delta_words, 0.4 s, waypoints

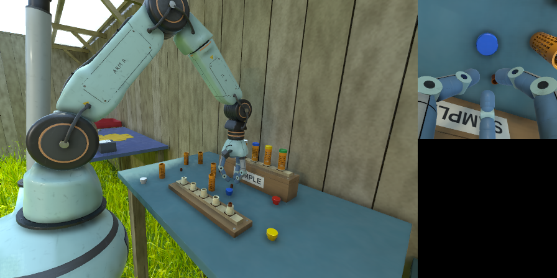R 99 296 658, 0 100 -1, -53 1 85, 22, tips 0 -19 147, 16 9 147, -16 9 146. Base. Camera 346, 1 22 97, 100 -2 0

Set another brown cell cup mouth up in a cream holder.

R left 2 down 17 away 21 ccw 3 open 1t500500500i499500499m500500500
